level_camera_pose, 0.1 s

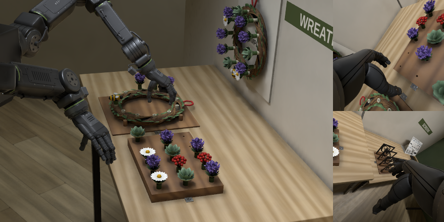R -163 750 1274, -1 100 0, 87 0 -50, 81, tips 13 -10 103, 18 89 104, 3 90 105, -11 90 102, -24 88 86. L 2 823 1768, -1 100 1, -99 -1 14, 62, tips 13 -2 105, 19 -77 105, 6 -77 106, -8 -33 56, -18 -33 50. Base. Camera 957, 1 44 90, 100 -3 0
R459687568499600500587500450081t500500500i500500500m500500500r500500500l500500500 L500706692499600501401499514062t500500500i500500500m500500500r500500500l500500500 B500500500

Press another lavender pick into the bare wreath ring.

R459687568499600500587501450081 L504709675500600500404500529061i500499500
